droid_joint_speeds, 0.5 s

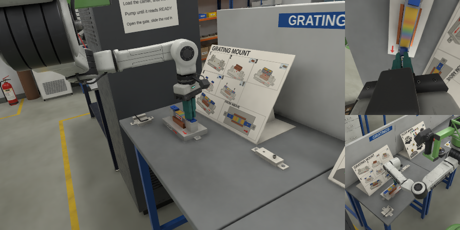R joints -94 70 91 98 -70 -92 -124, 670 300 82, 0 0 -100, 86 50 0, 9. Torso joints 485. Base. Camera 425 -443 447, 21 88 -42, 95 -28 -11

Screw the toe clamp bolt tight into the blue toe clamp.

[0.03, 0.17, 0.16, -0.02, -0.15, 0.18, 2.01, 1.00, 0.000, 0.000, 0.000, 0.000]
